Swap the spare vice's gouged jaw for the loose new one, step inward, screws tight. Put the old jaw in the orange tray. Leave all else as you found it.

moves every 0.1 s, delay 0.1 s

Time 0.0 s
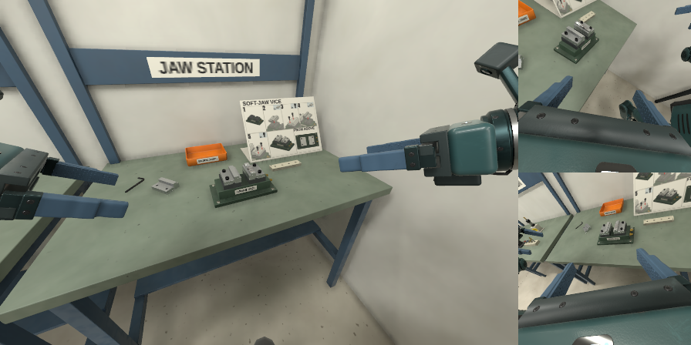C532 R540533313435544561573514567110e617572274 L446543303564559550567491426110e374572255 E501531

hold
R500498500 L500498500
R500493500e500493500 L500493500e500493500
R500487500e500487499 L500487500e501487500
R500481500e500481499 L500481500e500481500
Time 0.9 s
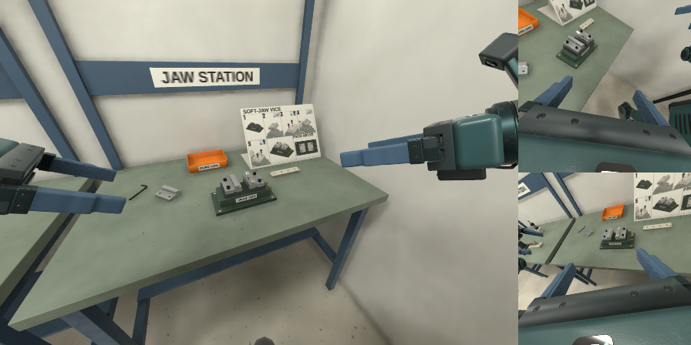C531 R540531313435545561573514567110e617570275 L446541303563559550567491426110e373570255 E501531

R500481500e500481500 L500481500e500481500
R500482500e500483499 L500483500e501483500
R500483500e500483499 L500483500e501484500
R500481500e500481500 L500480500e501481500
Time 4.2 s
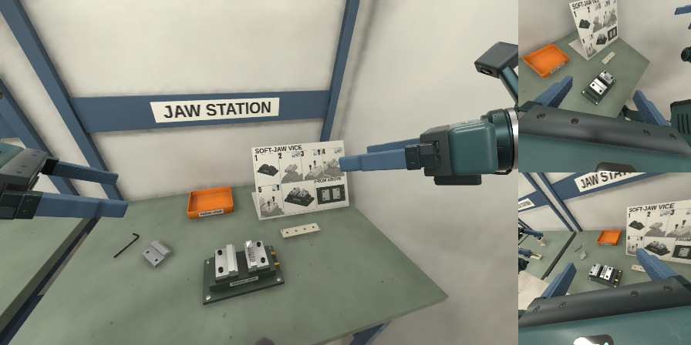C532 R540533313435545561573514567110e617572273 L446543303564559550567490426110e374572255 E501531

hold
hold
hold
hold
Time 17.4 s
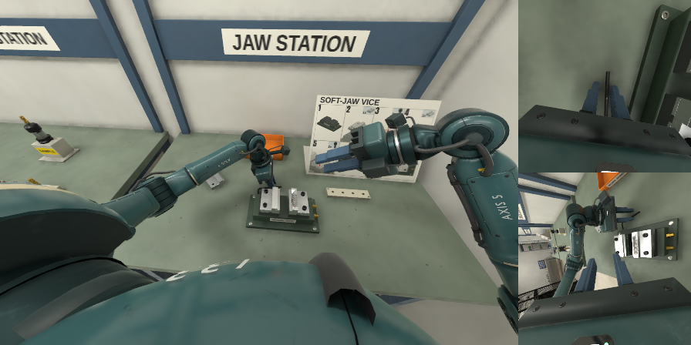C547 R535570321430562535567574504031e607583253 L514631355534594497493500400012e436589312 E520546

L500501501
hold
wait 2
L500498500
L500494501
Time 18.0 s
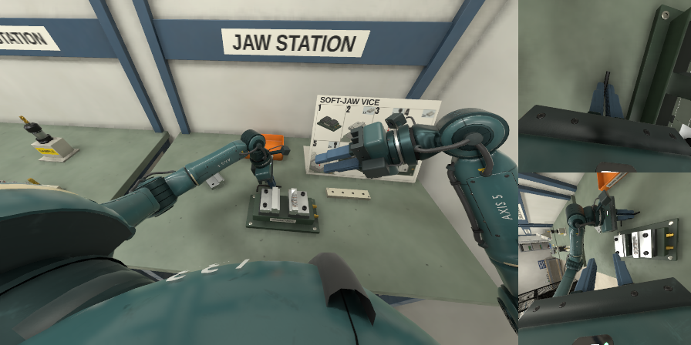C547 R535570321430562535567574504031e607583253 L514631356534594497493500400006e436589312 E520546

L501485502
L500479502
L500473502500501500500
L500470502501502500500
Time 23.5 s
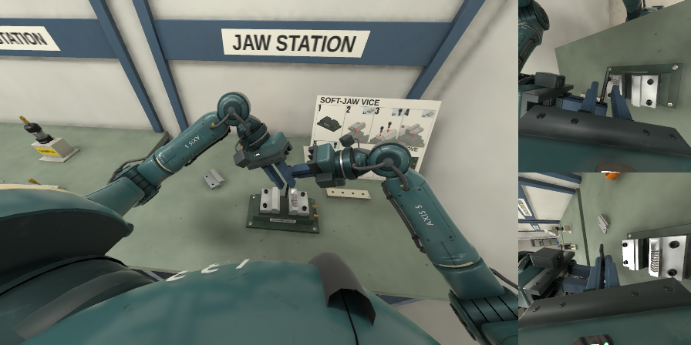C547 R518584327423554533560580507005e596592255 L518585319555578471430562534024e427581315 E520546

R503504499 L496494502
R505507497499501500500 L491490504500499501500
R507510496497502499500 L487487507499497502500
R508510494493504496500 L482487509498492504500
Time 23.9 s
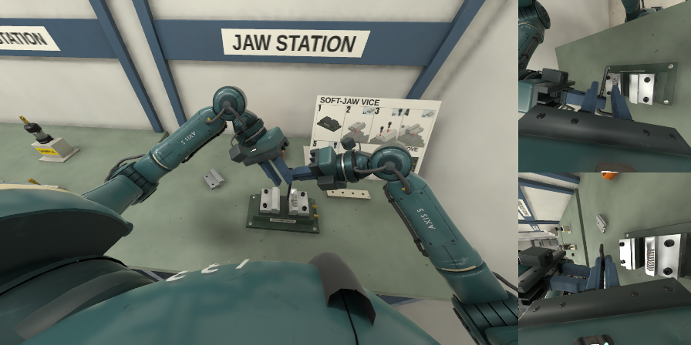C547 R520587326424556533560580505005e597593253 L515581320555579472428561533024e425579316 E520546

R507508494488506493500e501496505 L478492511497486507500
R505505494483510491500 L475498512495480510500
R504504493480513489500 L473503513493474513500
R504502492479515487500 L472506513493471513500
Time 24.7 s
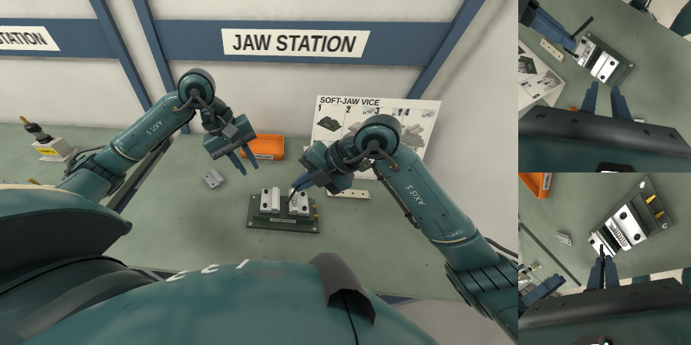C547 R524590320460590518571543443005e594581267 L492583331540592495415535462024e409571312 E520546

R505499492485520485500e504458524 L471507513497467508500
R505500492486520484500e502456522 L472507512498467507500
R505500492487520484500e498456520 L471506513499467506500
R505503494490517486500e495466515 L471506513500467504500
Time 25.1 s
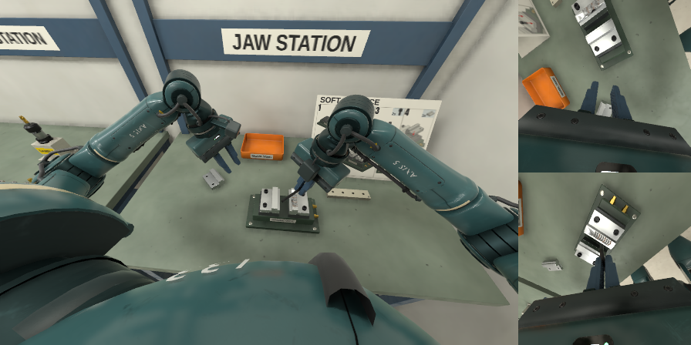C547 R526590317484598508559516421005e595567275 L481585336530595508436526427024e403569309 E520546

R504507495493513489500e495476510 L471506513501467503500
R502512497496509493500e497484506 L472506513502467503500
R501514498498505497500e501489502 L472506513503467502500
R500512499499502499500e501492501 L471506513504467500500
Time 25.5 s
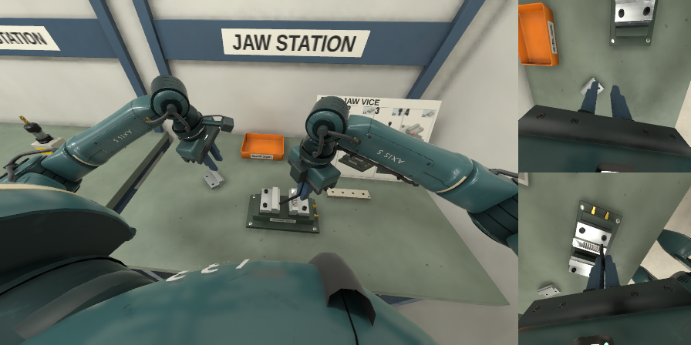C547 R528595315500600500544500410005e594554280 L467588342516596523483526405024e394565303 E520546

R500507500e502494500 L471505512505467499500
R500503500 L475505510505471499500
R500501500 L479504509505476499500
L485503507504483499500
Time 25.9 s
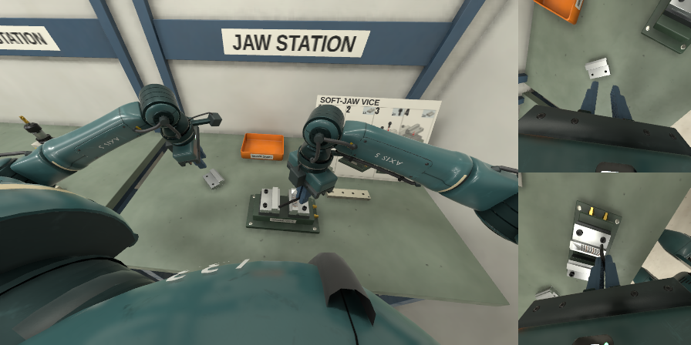C547 R528597315500600500544500410005e594553280 L456590347505594535525533409024e388561297 E520546

L491502504502490499500
L496501502501495499500
hold
hold
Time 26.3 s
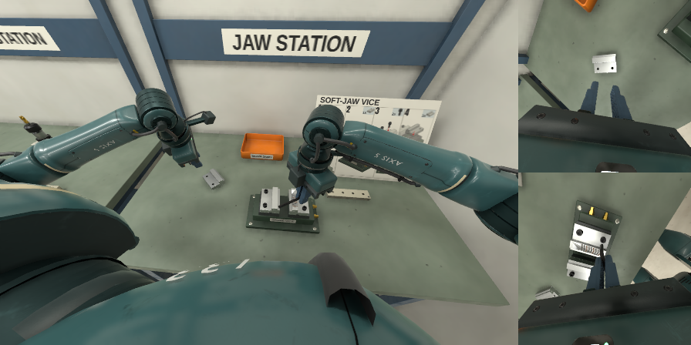C547 R528597315500600500544500410005e594553280 L453591348502593537535534413024e387560296 E520546

R501503500
R501507499
R501511499500501500500
R501513499
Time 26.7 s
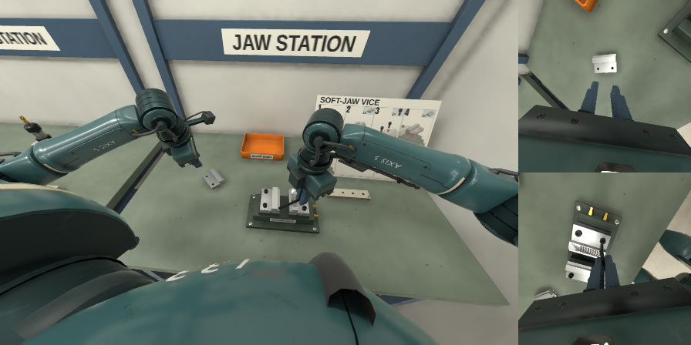C547 R528600315500600500544500410005e595554280 L453591348502593537535534413024e387560296 E520546

R502512500
R501508500
R500505500
R500503500
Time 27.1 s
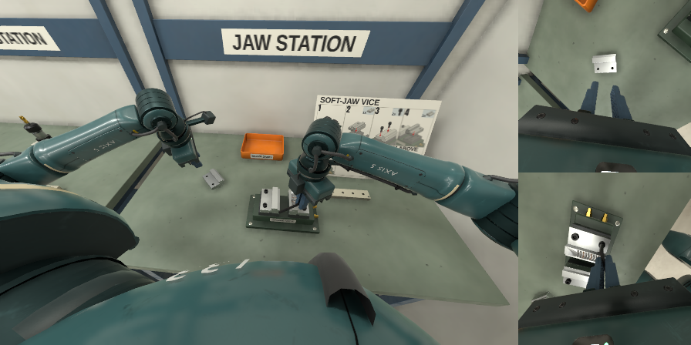C547 R528604315500600500543500410005e595556279 L453591348502593537534534413024e387560296 E520546

R501501499500501500500
R502500499
R501500501500499500500
R499500502500498500500
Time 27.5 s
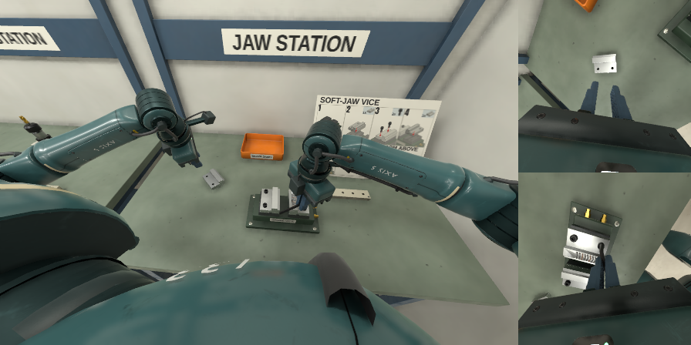C547 R529604315500600500543500410005e595556279 L453591348502593537534534413024e387560296 E520546

R497500502500500500500
R497500500500502500500
R499501498500500500500
R500501496500498500500
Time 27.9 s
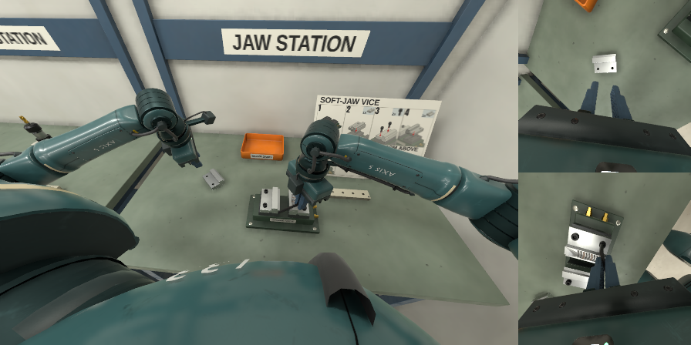C547 R528604315500600500543500410005e595557279 L453591348502593537534534413024e387560296 E520546

R502500498500500500500
R503500501500502500500
R501501502500500500500
R499501502500498500500
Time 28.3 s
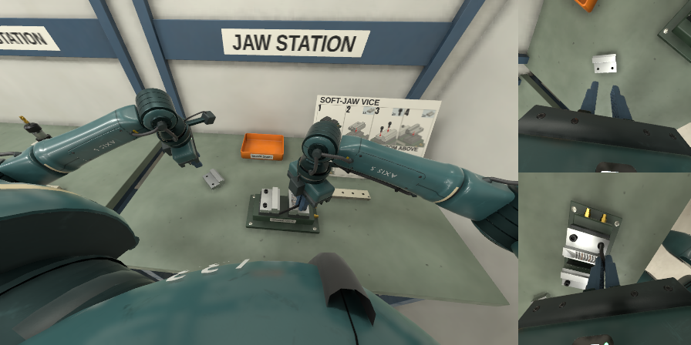C547 R529604315500600500543500410005e595557279 L453591348502593537534534413024e387560296 E520546

R499502501
R500503500500501500500
hold
R500503499 L500500500
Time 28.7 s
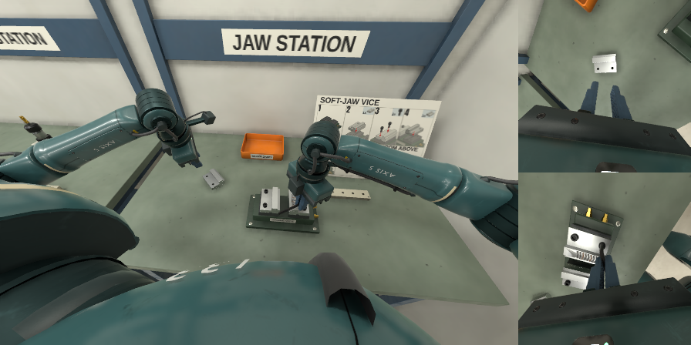C547 R528605315500600500543500410005e595557279 L453591348502593537534534413024e387560296 E520546

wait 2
R500501499
R500498499
R500494500
R500489500
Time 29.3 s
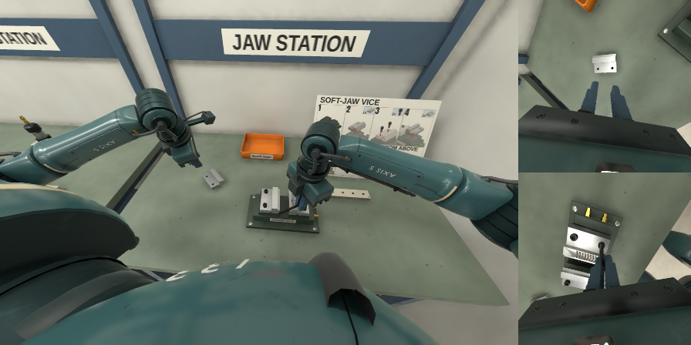C547 R528603315500600500543500410005e595556279 L453591348502593537534534413024e387560296 E520546

R500487500
R500487500
R500490500
R500494500
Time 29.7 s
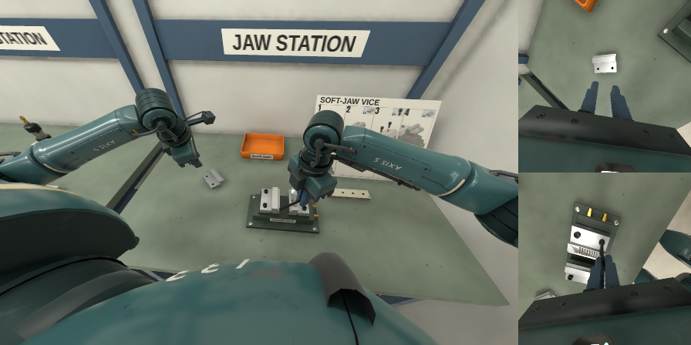C547 R529598315500600500543500410005e595554280 L453591348502593537534534413024e387560296 E520546

R500497500
hold
hold
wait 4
R500503500
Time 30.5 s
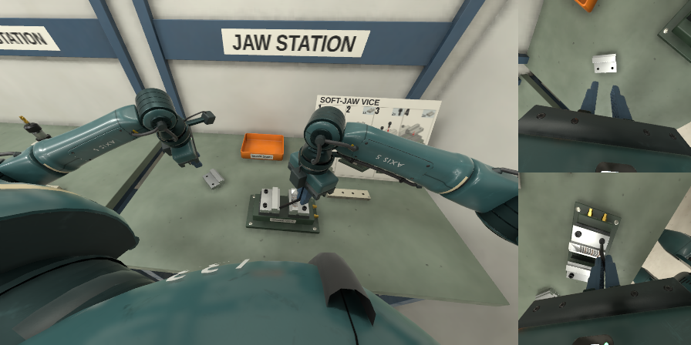C547 R529598315500600500543500410005e595553280 L453591348502593537534534413024e387560296 E520546

R500506500
R500510500
R500513500
R500511500
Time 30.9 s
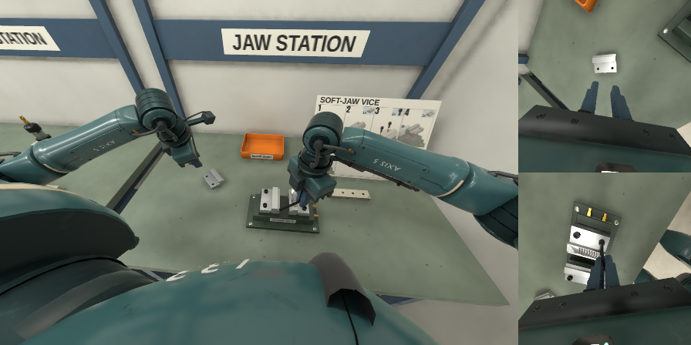C547 R528602315500600500543500410005e595555279 L453591348502593537534534413024e387560296 E520546

R500507500
R500504500
R500503500
R501502500500501500500
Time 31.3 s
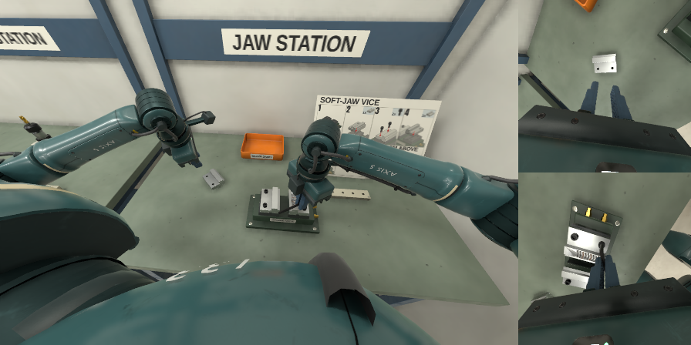C547 R528604315500600500543500410005e595556279 L453591348502593537534534413024e387560296 E520546

R501501500500502500500
R501500501500500500500
R500500502500497500500
R498500501500499500500
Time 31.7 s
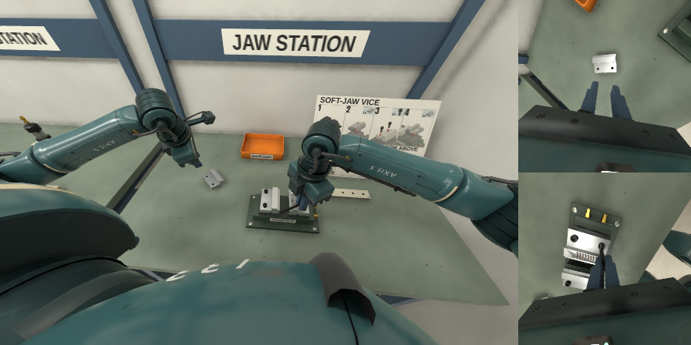C547 R529604315500600499543500410005e595556279 L453591348502593537534534413024e387560296 E520546

R496500500500502500500
R498500498500500500500
R500500497500498500500
R502501498500500500500
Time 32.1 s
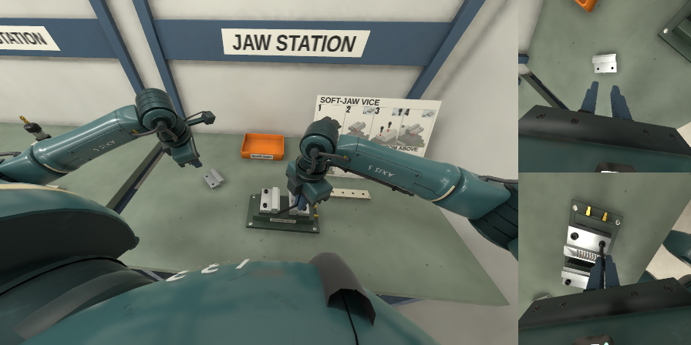C547 R528604315500600500543500410005e594557279 L453591348502593537534534413024e387560296 E520546

R503501501500502500500
R502501502500500500500
R500501501500498500500
R499502500
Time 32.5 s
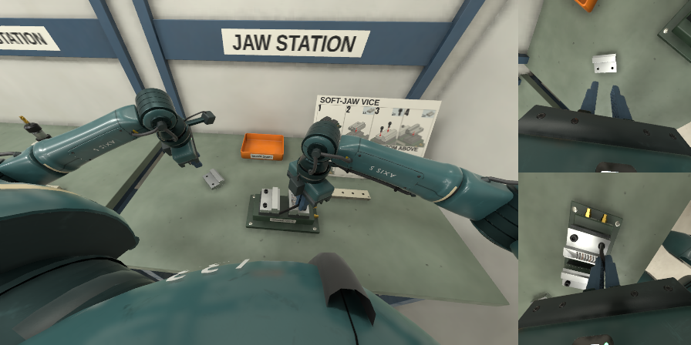C547 R529604315500600500543500410005e595557279 L453591348502593537534534413024e387560296 E520546

R499503500500501500500
hold
hold
R499501500
R499499500
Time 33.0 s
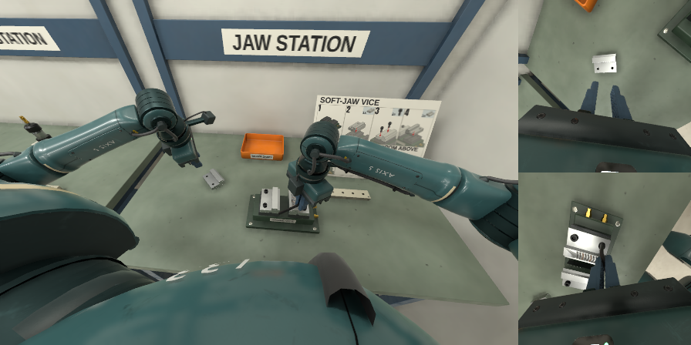C547 R528605315501600500543500410005e595557279 L453591348502593537534534413024e387560296 E520546

R500494500
R500488499
R500486499
R500488500
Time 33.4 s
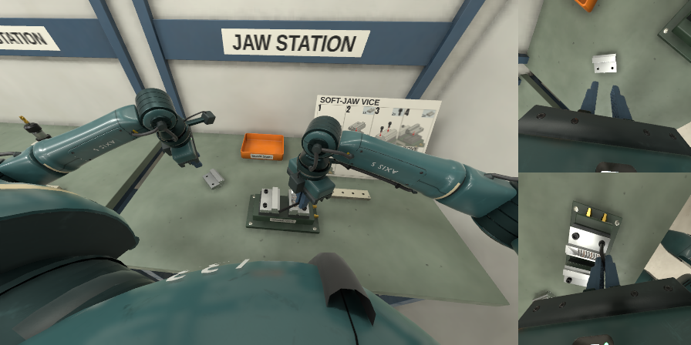C547 R528601315500600500543500410005e595555279 L453591348502593537534534413024e387560296 E520546

R500491501
R500494500
R500497500
R500499500
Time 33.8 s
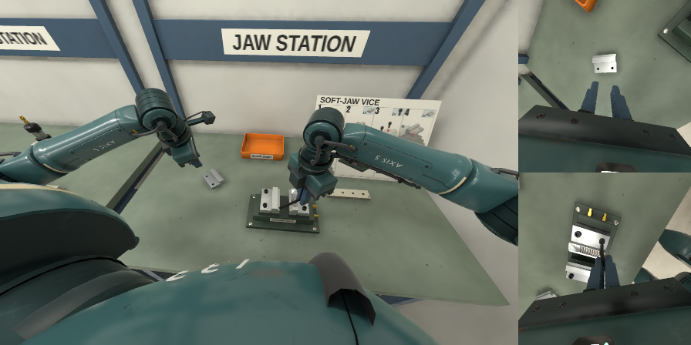C547 R528598315500600500543500410005e595553280 L453591348502593537534534413024e387560296 E520546

hold
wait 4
R500503500
R500506500
R500510500
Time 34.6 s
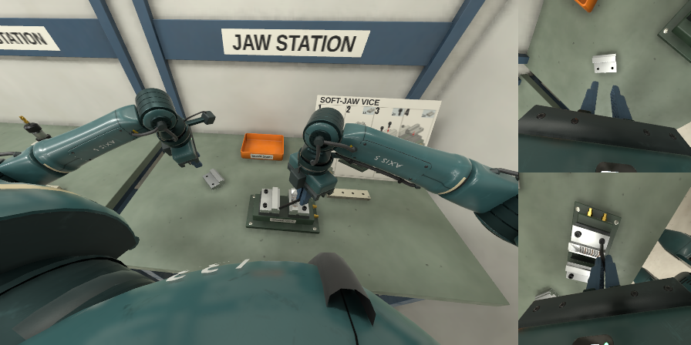C547 R528599315500600500543499410005e595553280 L453591348502593537534534413024e387560296 E520546

R500512500
R500511500
R500507500
R500504500
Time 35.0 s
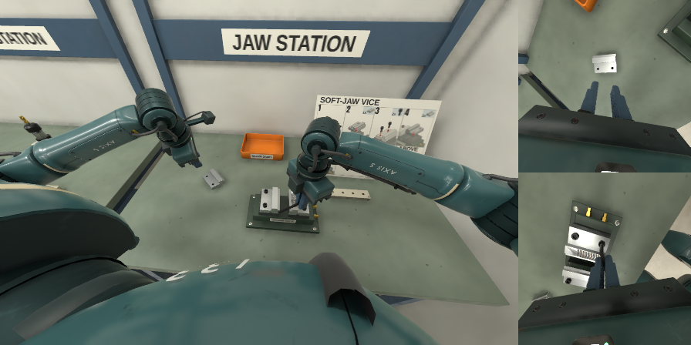C547 R528603315500600499543499410005e595556279 L453591348502593537534534413024e387560296 E520546

R500503500
R501502500500502500500
R502501500500504500500
R501500501500498500500
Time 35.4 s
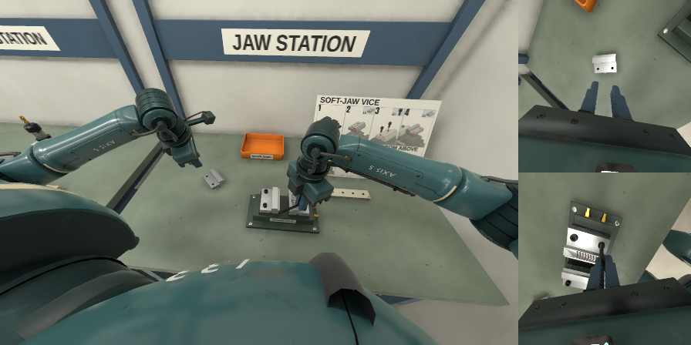C547 R529604315500600499540499408005e595557279 L453591348502593537534534413024e387560296 E520546

R500500501500492500500
R497500501500498500500
R496500501500506500500
R498500499500502500500
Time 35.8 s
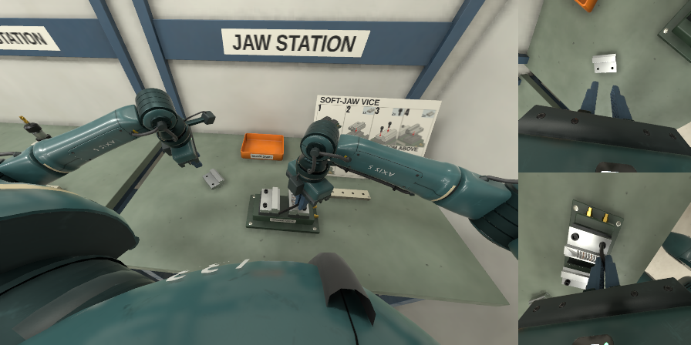C547 R528604315500600499542499409005e594557279 L453591348502593537534534413024e387560296 E520546

R501500496500494500500
R502500497500497500500
R503501501500503500500
R501501503
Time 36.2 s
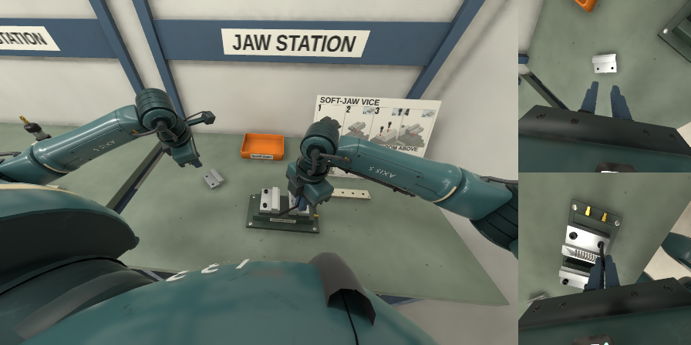C547 R528605315500600499544499410005e595557279 L453591348502593537534534413024e387560296 E520546

R499501502500499500500
R499502500
R500503499500500501500
R500503499500501501500
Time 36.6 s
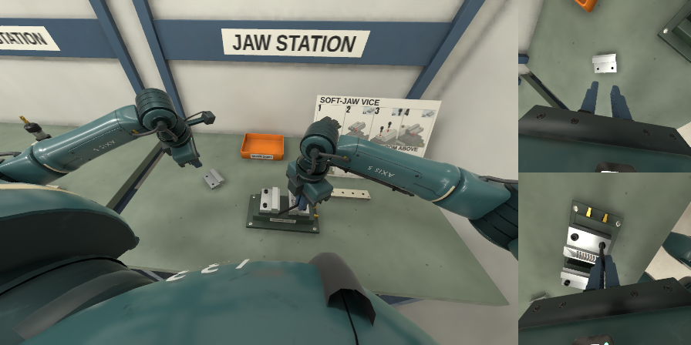C547 R528605315500600500544500410005e595557279 L453591348502593537534534413024e387560296 E520546

hold
hold
R500501500
R500499500
R500494500
